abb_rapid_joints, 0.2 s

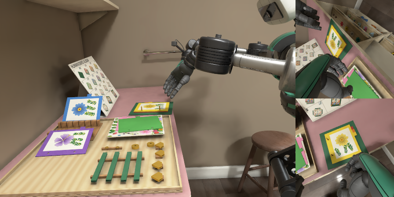R joints 95 77 -69 94 104 -78 62, 550 -327 119, -19 72 -67, 73 -35 -59, 12, tips 17 28 106, 18 65 107, 6 43 73, -10 40 65, -22 39 59. L joints 118 -7 -93 79 65 -83 3, 548 -144 123, 46 57 -69, -41 82 40, 37, tips 15 -21 124, 21 -73 125, 4 -73 125, -13 -73 121, -28 -75 110. Torso joints 131. Base. Camera 349 861 385, 29 -92 -26, -96 -28 -7
T_ROB_R: MoveAbsJ [95.4,77.2,-69.4,93.6,104.4,-77.6,61.9], vmax, fine, tool0;
T_ROB_R: g_MoveTo 11.6;
T_ROB_R: Set_thumb [17.3,27.9,105.6];
T_ROB_R: Set_index [17.9,65.4,106.8];
T_ROB_R: Set_middle [6.3,43.5,73.2];
T_ROB_R: Set_ring [-10.1,39.9,65.2];
T_ROB_R: Set_little [-21.8,39.0,59.1];
T_ROB_L: MoveAbsJ [118.2,-6.8,-92.9,78.7,64.6,-83.1,3.0], vmax, fine, tool0;
T_ROB_L: g_MoveTo 36.8;
T_ROB_L: Set_thumb [14.8,-20.9,124.0];
T_ROB_L: Set_index [20.7,-72.7,125.0];
T_ROB_L: Set_middle [3.7,-72.8,125.2];
T_ROB_L: Set_ring [-12.6,-73.0,121.3];
T_ROB_L: Set_little [-27.6,-74.5,109.6];
Set_torso [131.4];
Set_base [0.0,0.0,0.0];

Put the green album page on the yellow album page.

T_ROB_R: MoveAbsJ [96.6,72.1,-69.4,93.9,99.8,-76.7,58.7], vmax, fine, tool0;
T_ROB_R: g_MoveTo 15.6;
T_ROB_R: Set_thumb [17.0,25.5,106.8];
T_ROB_R: Set_index [17.1,69.0,107.9];
T_ROB_R: Set_middle [6.3,43.6,73.5];
T_ROB_R: Set_ring [-10.3,39.9,66.0];
T_ROB_R: Set_little [-21.5,39.0,60.0];
T_ROB_L: MoveAbsJ [117.0,-6.1,-93.5,82.6,60.1,-86.1,-1.9], vmax, fine, tool0;
T_ROB_L: g_MoveTo 36.9;
T_ROB_L: Set_thumb [15.0,-20.8,124.0];
T_ROB_L: Set_middle [3.7,-72.8,125.1];
T_ROB_L: Set_ring [-12.6,-73.0,121.2];
T_ROB_L: Set_little [-27.6,-74.7,109.6];
